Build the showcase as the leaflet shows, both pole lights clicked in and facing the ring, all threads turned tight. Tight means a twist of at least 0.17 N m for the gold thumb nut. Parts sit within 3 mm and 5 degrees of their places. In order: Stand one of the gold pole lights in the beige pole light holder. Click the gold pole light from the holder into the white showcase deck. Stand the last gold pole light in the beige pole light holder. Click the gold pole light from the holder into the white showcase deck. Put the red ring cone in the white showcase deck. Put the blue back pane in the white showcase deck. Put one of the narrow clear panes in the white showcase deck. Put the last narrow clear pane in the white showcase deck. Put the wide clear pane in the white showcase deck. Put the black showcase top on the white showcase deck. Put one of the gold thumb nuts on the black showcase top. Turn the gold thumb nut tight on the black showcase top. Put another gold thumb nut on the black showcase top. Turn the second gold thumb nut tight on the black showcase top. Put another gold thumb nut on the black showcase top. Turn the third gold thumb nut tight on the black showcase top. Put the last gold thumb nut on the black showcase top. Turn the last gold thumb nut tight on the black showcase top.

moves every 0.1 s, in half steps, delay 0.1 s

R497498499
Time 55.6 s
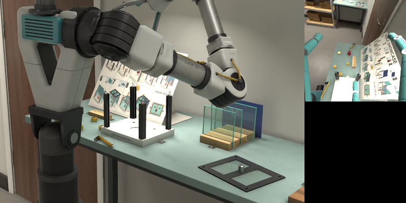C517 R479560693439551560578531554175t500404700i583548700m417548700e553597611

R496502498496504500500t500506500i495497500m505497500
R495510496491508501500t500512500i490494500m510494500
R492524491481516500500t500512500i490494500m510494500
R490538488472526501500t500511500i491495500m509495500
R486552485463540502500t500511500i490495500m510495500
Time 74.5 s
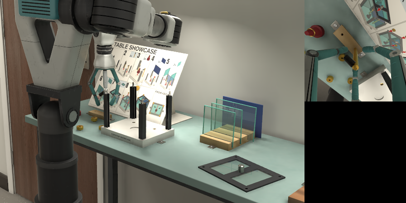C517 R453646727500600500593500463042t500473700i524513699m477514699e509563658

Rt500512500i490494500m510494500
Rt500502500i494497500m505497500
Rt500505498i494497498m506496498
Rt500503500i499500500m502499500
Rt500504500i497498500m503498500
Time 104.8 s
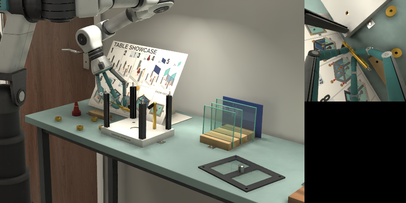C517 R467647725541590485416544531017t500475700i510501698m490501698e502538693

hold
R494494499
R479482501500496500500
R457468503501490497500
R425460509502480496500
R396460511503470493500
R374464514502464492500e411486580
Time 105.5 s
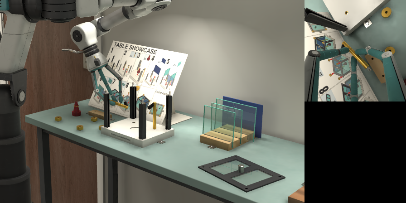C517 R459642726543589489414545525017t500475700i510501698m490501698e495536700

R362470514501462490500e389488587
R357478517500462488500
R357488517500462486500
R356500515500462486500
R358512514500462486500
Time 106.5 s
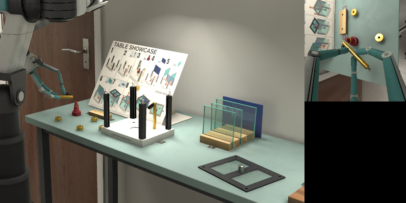C517 R402644736560579515424562479016t500475700i510501698m490501698e435546726

R477558501
R494534499
hold
hold
hold
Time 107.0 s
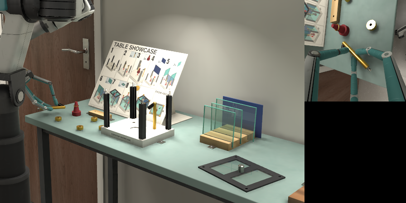C517 R398653737561577518427563475016t500475700i510501698m490501698e430551725

R499498498
R499500498
R499508498e493500500
R498518497
R498524497498500501500
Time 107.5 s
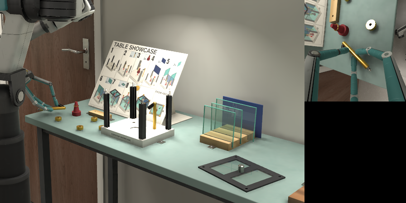C517 R398654736561577518427563475016t500475700i510501698m490501698e430551725

R498526497
R499518498
hold
hold
hold
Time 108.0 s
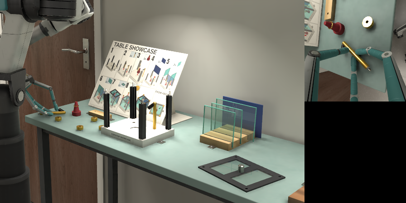C517 R398659736560578518426563475016t500475700i510501698m491501698e429553725

Ri492499498m508499498
Ri500500501m501500500
Rt500499500i501501500m499501500
Rt500498500i501501500m499501500
Rt500497500i501502499m498502500
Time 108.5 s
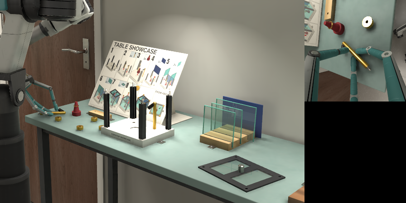C517 R398659736560578518426563475019t500475700i512501699m489501698e429553725

R499498498t500497500i502502500m497502500
Rt500497500i508508501m491508501
Rt500499500i511511501m488512501
Rt500502500i512513502m487514502
Rt500504500i510513502m488514503
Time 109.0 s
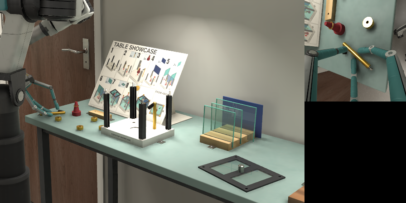C517 R398658736560578518426563475030t500471700i517506697m483505697e429553725

Ri509513502m489514503
Rt500502500i509513503m489514504
Ri508513503m489514504
Rm489515504
Ri509513504
Ri509514504m488516504
R494494499m488516504
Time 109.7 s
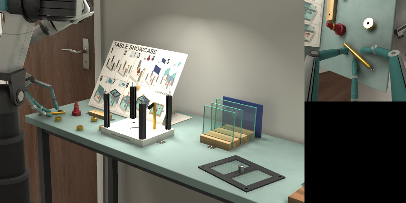C517 R398657736560578518426563475033t500475700i520510698m481509698e429553725

R496474498497496502500i509514504m488517505
R497454499485484507500i508513503m488516504
R502444499470466509500
R504444500457444515500i496494499m501498500
R507458500446424520500i493490498m508489498
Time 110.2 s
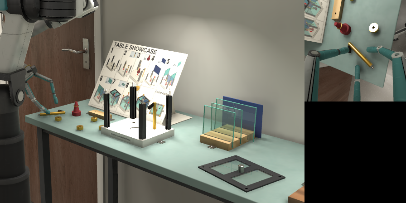C517 R398649736553583516429554454054t500475700i528522702m469525702e437545726

R508472502442410525500i493490498m509488497
R508486502443400529500m507492498
R508496502449394532500
R508500502458390534500
R508500502466388536500
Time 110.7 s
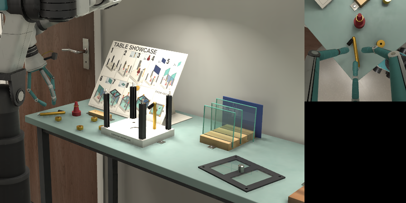C517 R398647736524597508480513403037t500475700i521513700m479513700e461539721

R508502502472386539500
R508502502480384539500
R508502502486384542500e598530442
R508504502495386544500
R508504502503388546500
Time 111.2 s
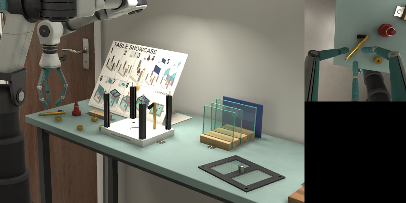C517 R398648736494600499553503415036t500475700i521513700m479513700e479542712

R508506502511392547500
R508506502518396548500
R508506502524402549500
R507506503527408547500
R504506502528418544500
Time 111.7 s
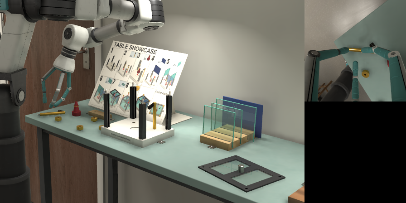C517 R398649736462592491591535479036t500475700i521512700m479513700e495554698

R503506501525436536500
R502504499520456528500
R500500500512476516500
hold
hold
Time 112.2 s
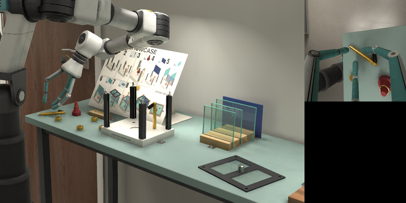C517 R398649736447584487581555520036t500475700i521513700m479513700e500565689

R496498498
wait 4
R496498498
hold
hold
hold
R496518498499494498500t500505500i496498500m504497500e493504507
